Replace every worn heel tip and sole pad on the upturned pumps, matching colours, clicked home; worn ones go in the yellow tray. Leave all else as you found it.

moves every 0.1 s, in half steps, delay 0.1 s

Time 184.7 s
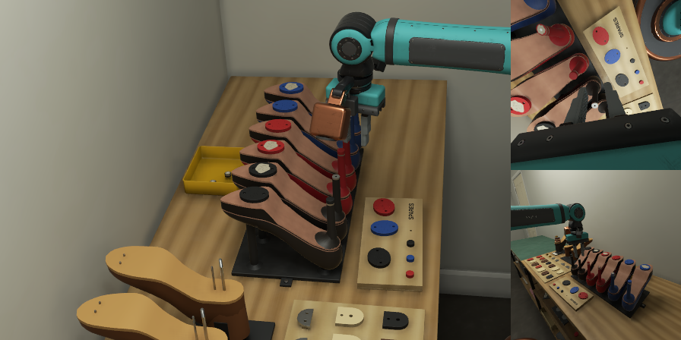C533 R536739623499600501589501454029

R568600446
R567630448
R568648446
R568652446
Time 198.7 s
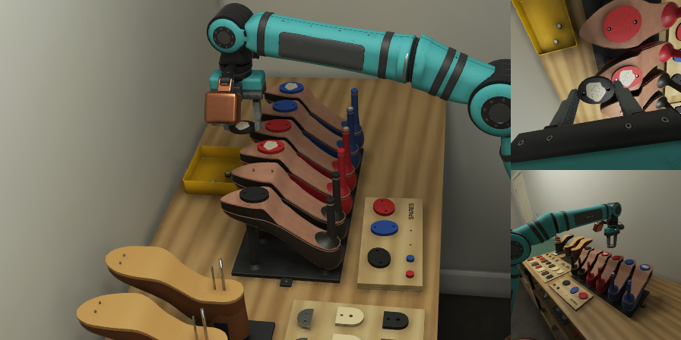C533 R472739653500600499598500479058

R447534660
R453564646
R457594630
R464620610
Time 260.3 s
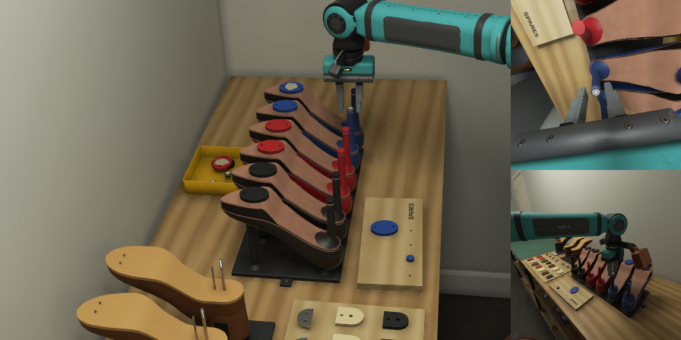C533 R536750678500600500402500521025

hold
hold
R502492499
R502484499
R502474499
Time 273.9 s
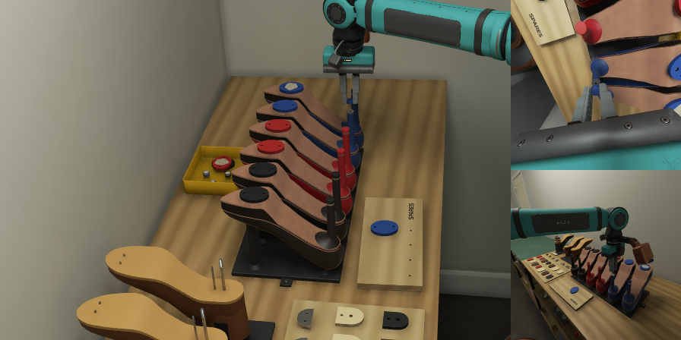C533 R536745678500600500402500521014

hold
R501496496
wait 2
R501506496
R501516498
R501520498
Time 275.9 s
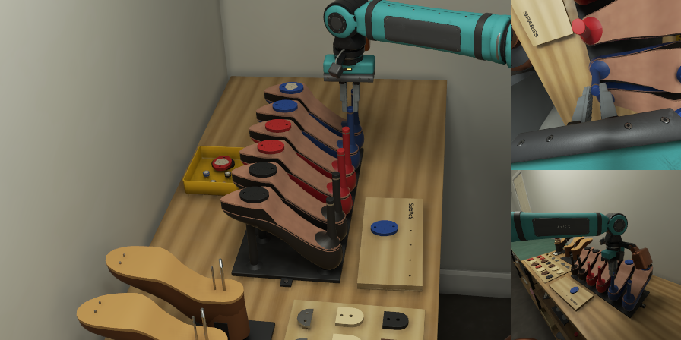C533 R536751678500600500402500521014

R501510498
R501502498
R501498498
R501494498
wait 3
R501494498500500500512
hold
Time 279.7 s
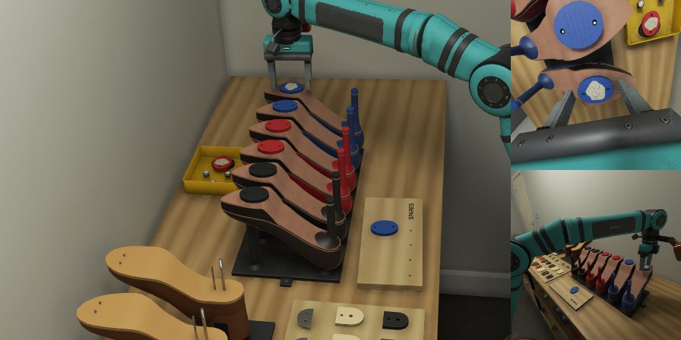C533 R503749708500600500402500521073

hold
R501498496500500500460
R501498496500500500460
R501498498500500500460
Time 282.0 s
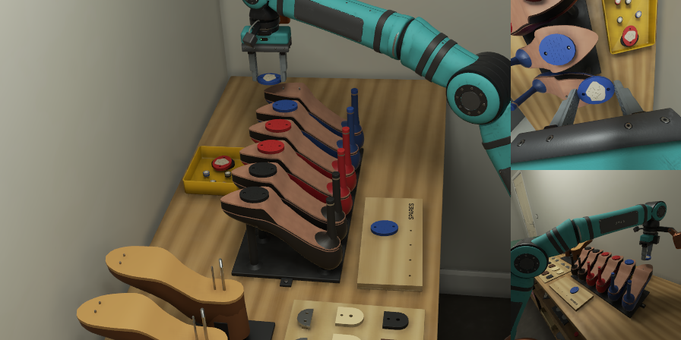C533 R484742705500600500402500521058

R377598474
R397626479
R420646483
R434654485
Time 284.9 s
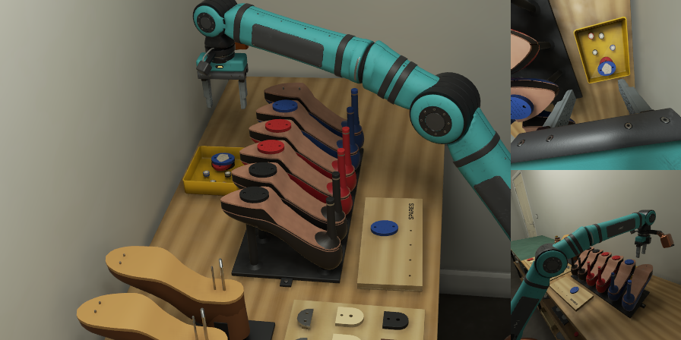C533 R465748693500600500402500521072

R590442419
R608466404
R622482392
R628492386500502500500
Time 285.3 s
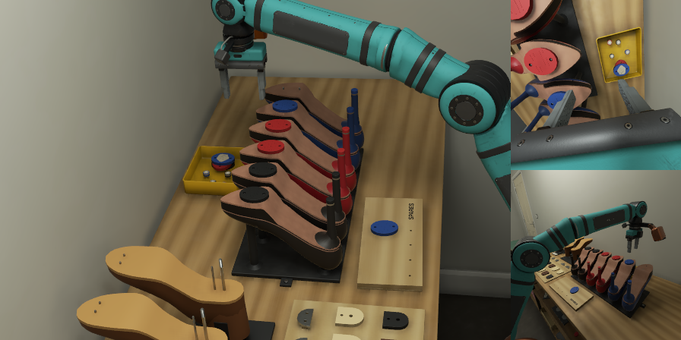C533 R480739679500600500402500522072

R633496382
R635498382
R635498382
R635498382500502500500
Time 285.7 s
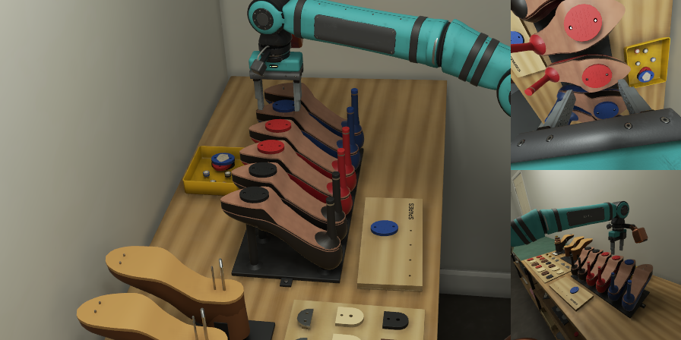C533 R498739663500600500403500523072

R635498382
R634498384
R634498384499502498500
R629504388
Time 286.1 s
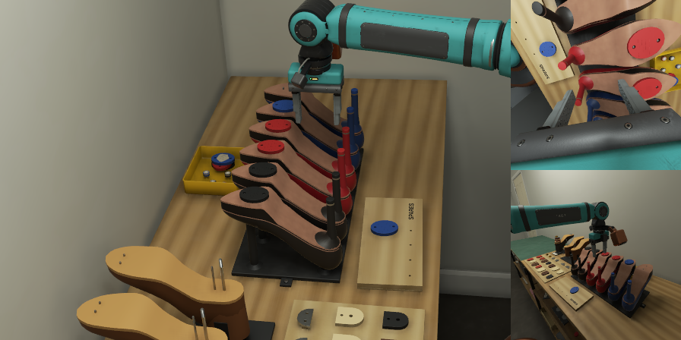C533 R518739645499600500403499524072

R624518393
R612534403
R597546415500502500500
R580564430
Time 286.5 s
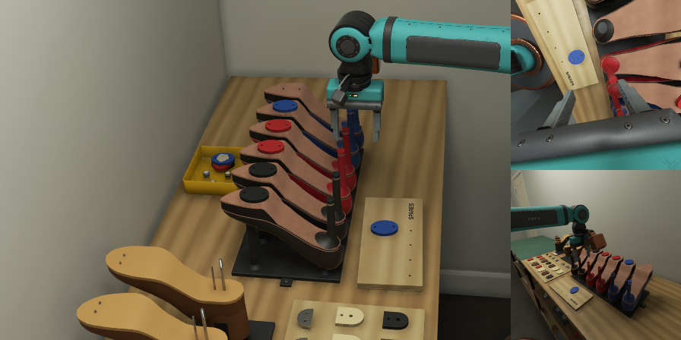C533 R536742629500600500403500524072

R567588442
R550614457
R534636472
R519646485
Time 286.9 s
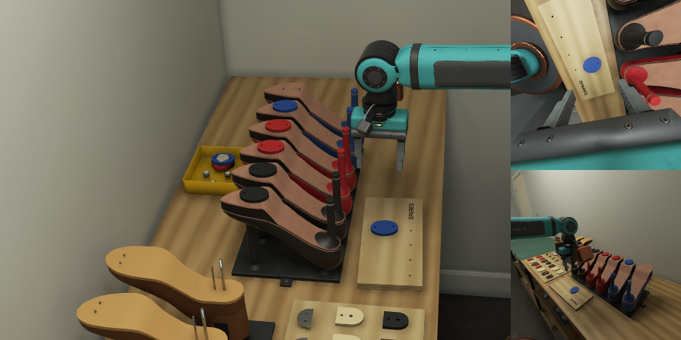C533 R546756620500600500403500525072

R509650493
R505636496
R504612499
R502580499
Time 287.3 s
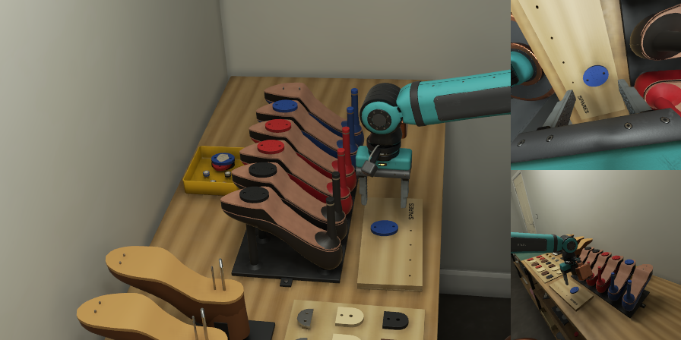C533 R547778619500600500403500525072

R502546499
hold
hold
hold
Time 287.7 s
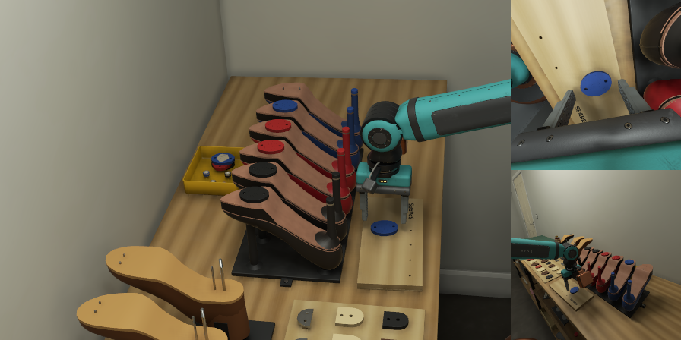C533 R547786619500600500403500525072

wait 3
R502498501
hold
hold
R502512501
R502526499500502500500
R502534499
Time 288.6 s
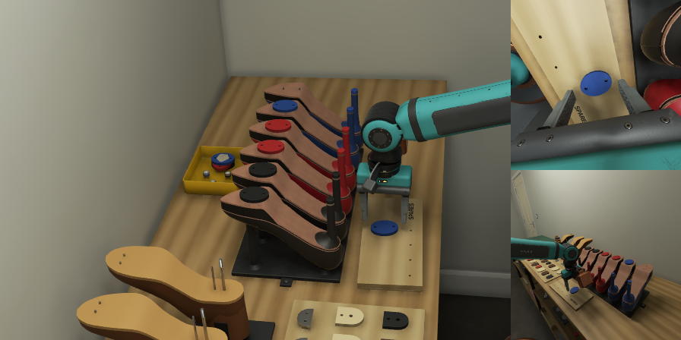C533 R548787619500600500403500525072

R500534500
R502524499
hold
hold
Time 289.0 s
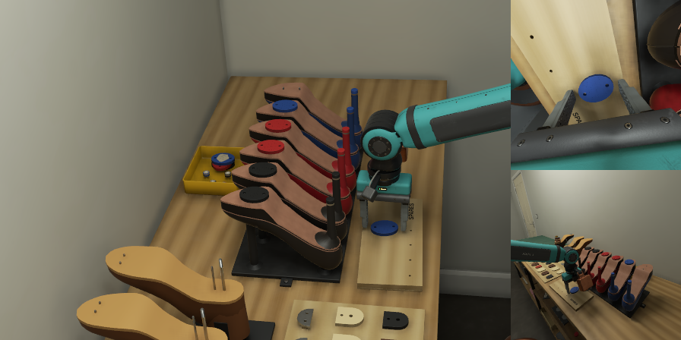C533 R547792619500600500403500526072

R502500499
R502500499500500500460
R502498499500500500460
R502498499500500500460
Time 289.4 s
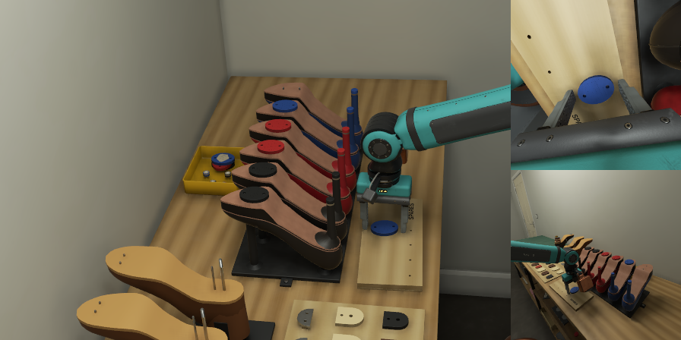C533 R547793619500600500403500526064

R502498499500500500490
R502496499500500500490
R502488499500500500490
R500478500
R500468500
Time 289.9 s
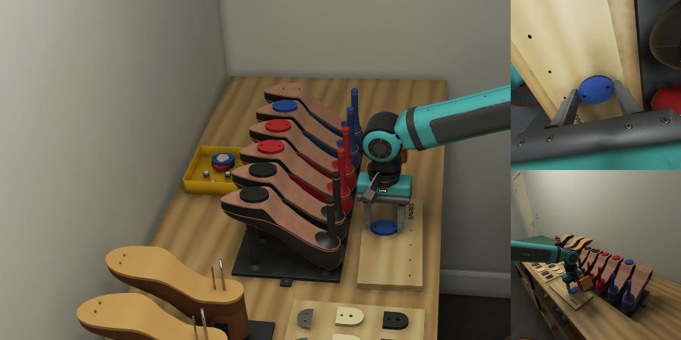C533 R548792619500600500403500526058

R502464499
R502472499
hold
hold
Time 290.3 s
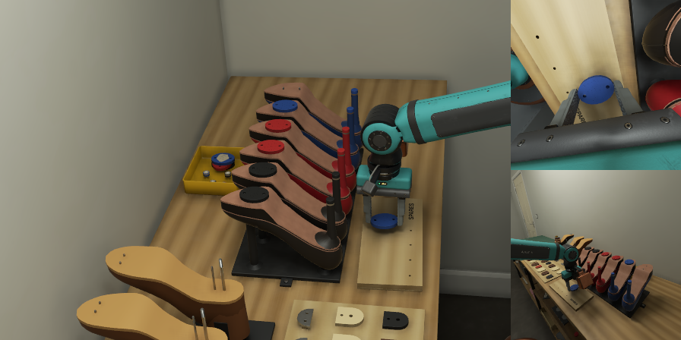C533 R548788619500600500403500526058

hold
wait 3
R499468504
R495434512
R491388521
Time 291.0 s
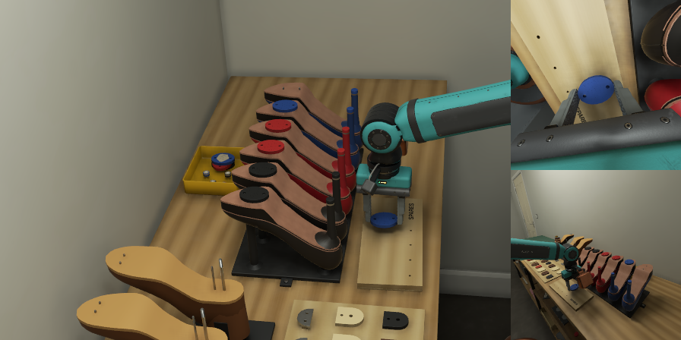C533 R547787619500600500403500526058

R489358526
R487338528500502500500
R486332531
R486342533
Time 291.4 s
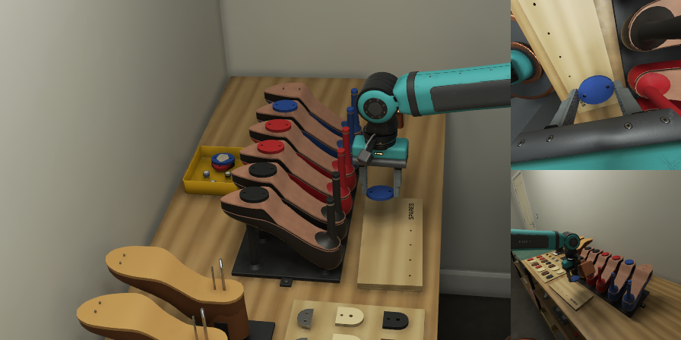C533 R546768623500600500404500526058

R483362538500502500500
R474390555
R461418577500504500500
R445446609500506500500
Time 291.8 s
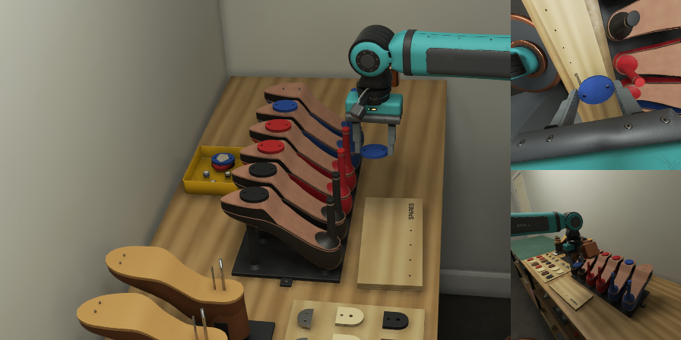C533 R543746629500600500404500527058

R433464633500506500500
R427480649500508500500
R423488656
R421494659502508499500
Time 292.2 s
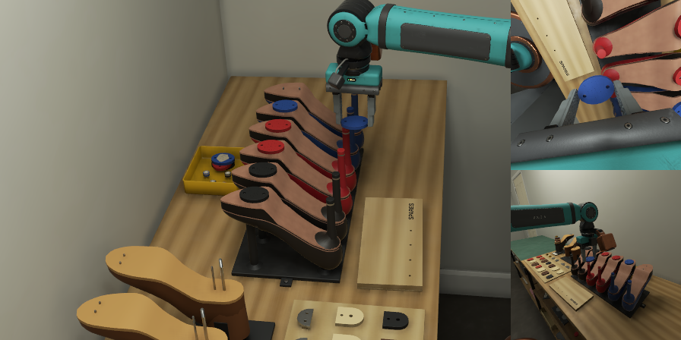C533 R534739647500600500405500530058

R421498659502508499500
R421498659502508499500
R421500659500508500500
R421506659501508502500
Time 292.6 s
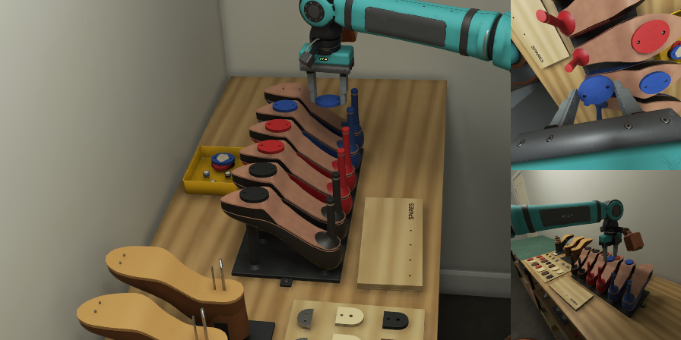C533 R521738671500600500406501534058

R422514654
R429522642502506501500
R438526623502506499500
R455532591
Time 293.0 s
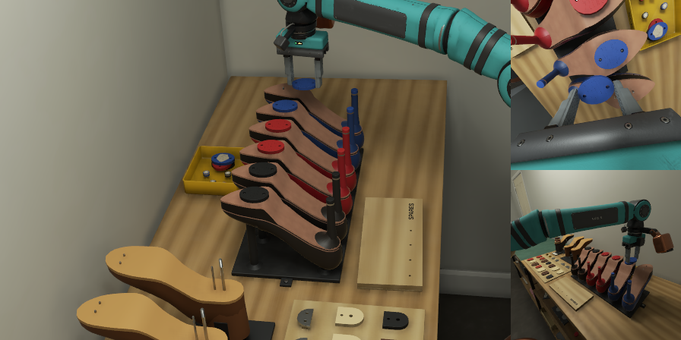C533 R509740695500600499407500537058

R469534560
R484526531
hold
hold
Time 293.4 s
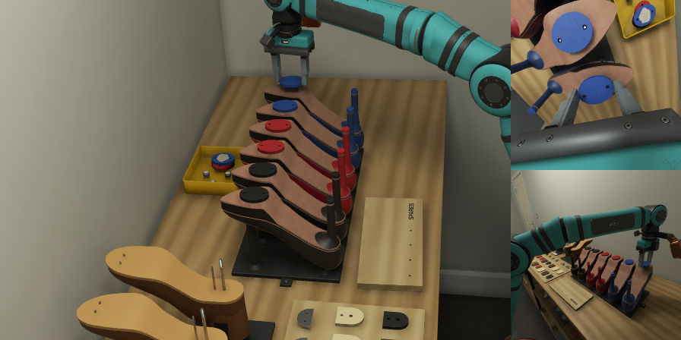C533 R503745708501600500408501539058

hold
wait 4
R501498496
R503496495
hold
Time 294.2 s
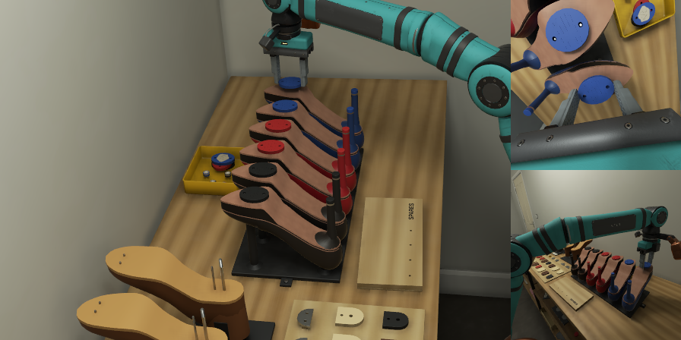C533 R503746708500600500408500539058

R503496495
hold
hold
R501502498
R501506498
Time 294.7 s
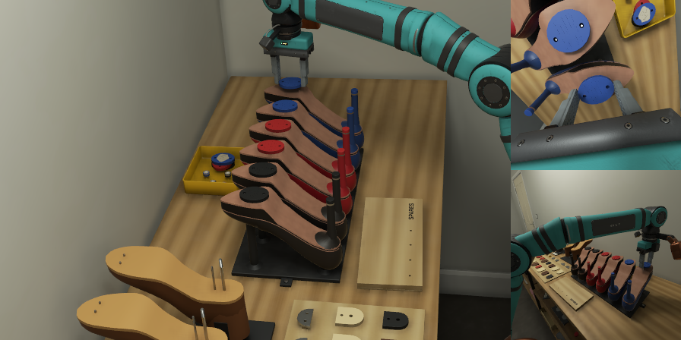C533 R503746708500600500408500539058

R501510498
R501512498501502502500
R501510496
R501508496
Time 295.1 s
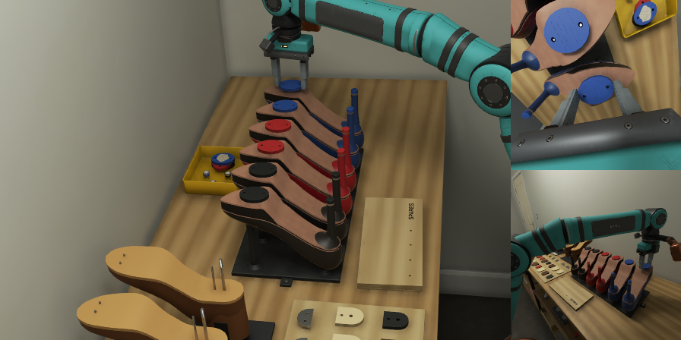C533 R503748708500600500408500539058

R501506498500500500500
hold
R501500498
hold
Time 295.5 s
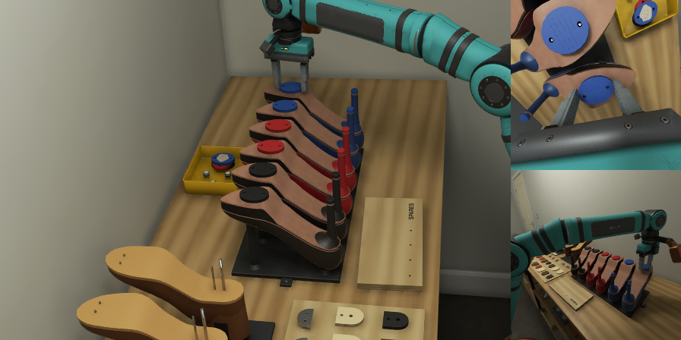C533 R503749708500600500408500540058

hold
R501498498500500500510
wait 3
R501490498
R501478496
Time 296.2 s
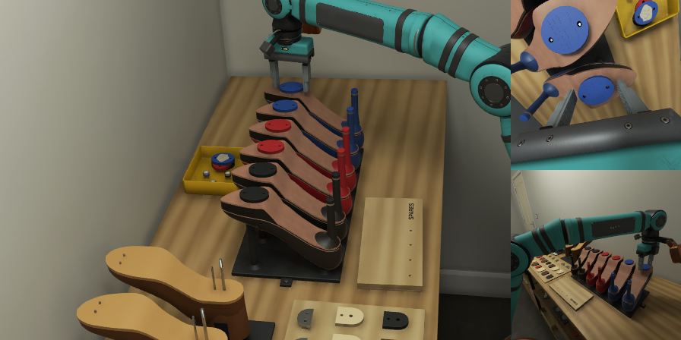C533 R503749708500600500408500540068

R501474496
R501478496
R501486498
hold
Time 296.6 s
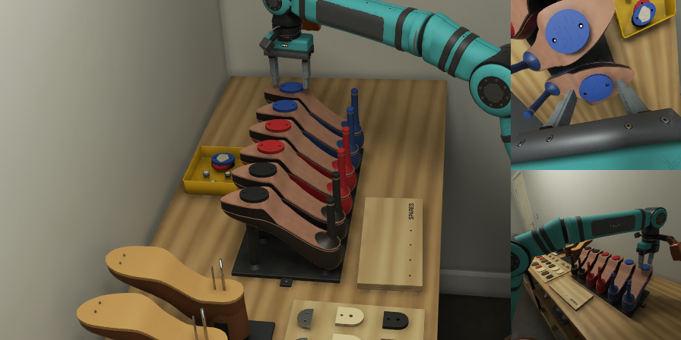C533 R503746708500600500408500540068

hold
hold
R501496498500500500460
R501496498500500500460
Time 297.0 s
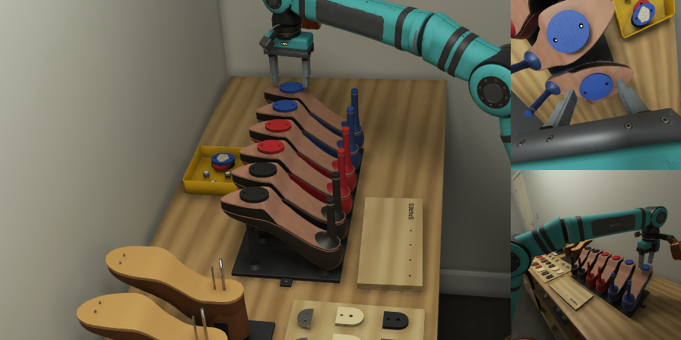C533 R503746708500600500408500540067

R501498498500500500460
R501498498500500500480
hold
hold
R501500498
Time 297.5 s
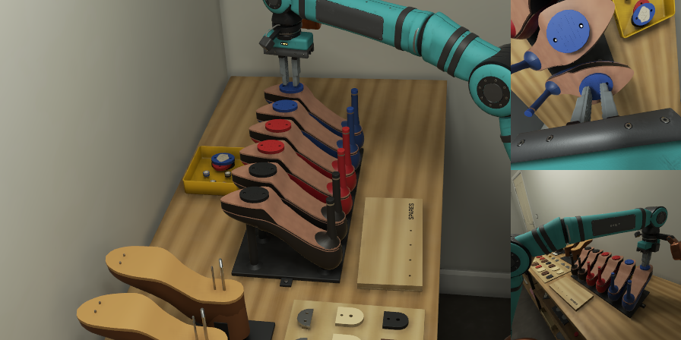C533 R503746708500600500408500540016

R501508498
R501516498
R501520496
R501522496
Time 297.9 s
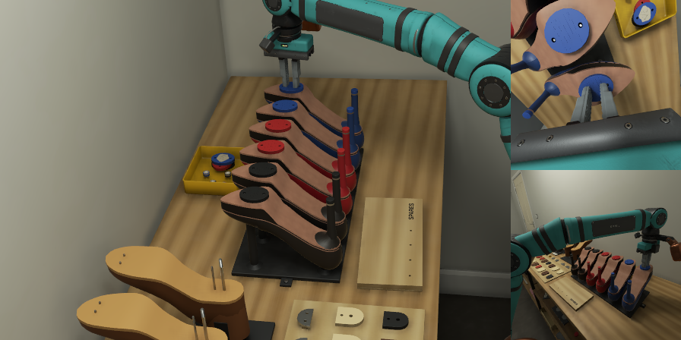C533 R503747708500600500408500540016

R499528498
R499532498
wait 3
R499510496
R503488495
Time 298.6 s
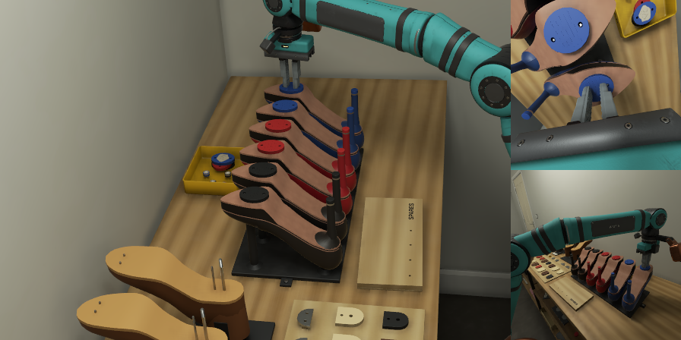C533 R503748708500600500408500540015

R520470482
R540450464
R571422441
R593406423501500502540
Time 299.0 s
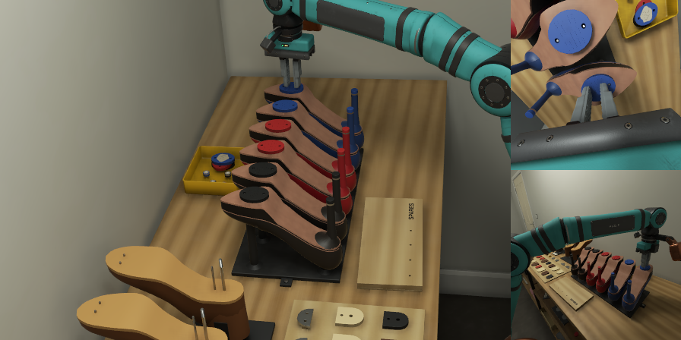C533 R506744705500600500408501540016

R607402412500500500540
R612402409500500500540
R608406412500500500530
R602414418
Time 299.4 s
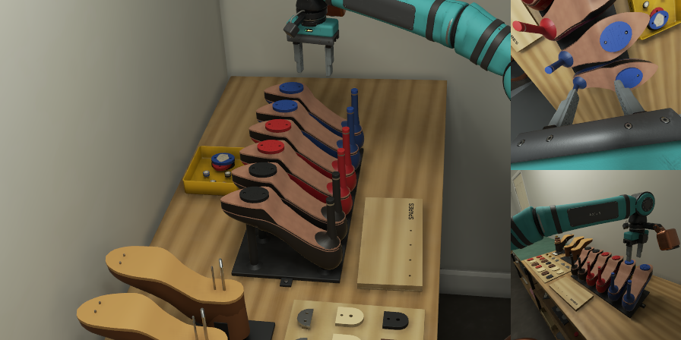C533 R519732694500600500408500540068

R587426430
R568442444
R542462464
R521480480
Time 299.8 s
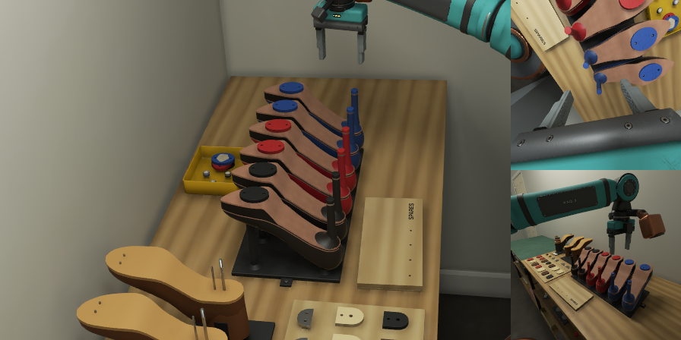C533 R533720683499600500408500540080

hold
hold
hold
hold
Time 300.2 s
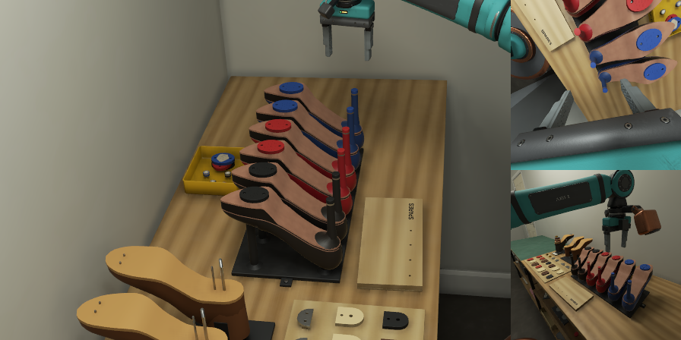C533 R536718681500600500408500540080

hold
hold
hold
hold
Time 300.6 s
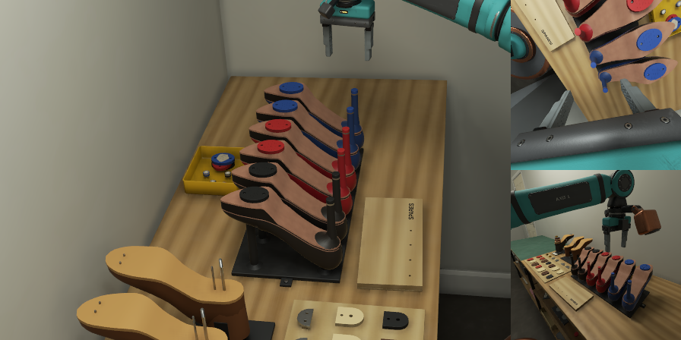C533 R536718681500600500408500540080

hold
hold
hold
hold
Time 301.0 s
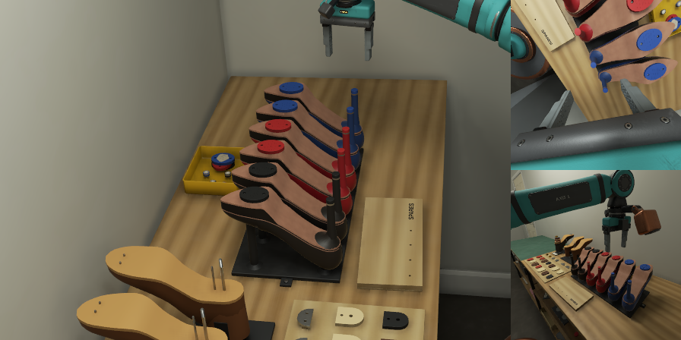C533 R536718681500600500408500540080

done
